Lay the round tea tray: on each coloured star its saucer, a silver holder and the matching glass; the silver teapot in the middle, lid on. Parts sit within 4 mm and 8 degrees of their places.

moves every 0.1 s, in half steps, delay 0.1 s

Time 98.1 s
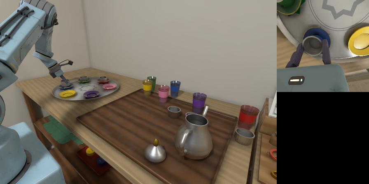C522 R392574469535590527561500421052e415484401

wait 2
R502502499
R504506499
R504508499
R502508499
R500510500
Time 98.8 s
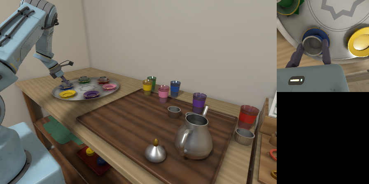C522 R393575469535590527561500421052e416484401

R500512500
R500510500
hold
hold
R500500500500500500511
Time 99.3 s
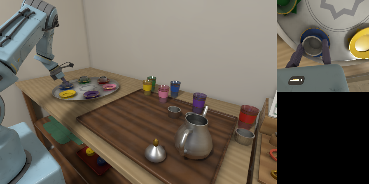C522 R393577469535590527561500421052e415485402

hold
hold
hold
hold
hold
R503486497
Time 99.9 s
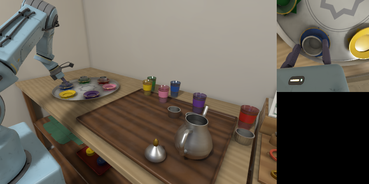C522 R393577469535590527561500421063e415485402

R506470495
R512458490
R523456484500502500500
R551464470500506500500e538460471
R578474456500510500500e554458465
